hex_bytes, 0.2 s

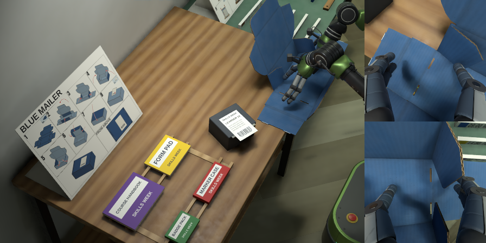R 501 1413 1523, -24 92 30, 44 -17 88, 118, tips 0 -68 145, 12 67 147, -12 67 147. L 377 1394 1342, -48 87 -8, 10 15 98, 118, tips 0 68 146, 12 -67 146, -12 -67 147. Base. Camera 1444, 0 76 65, 100 0 0

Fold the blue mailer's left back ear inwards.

80080080080080080000E8008008008008008008008008007A27457C27EE71374F0F0800800800800800800800800800800800800
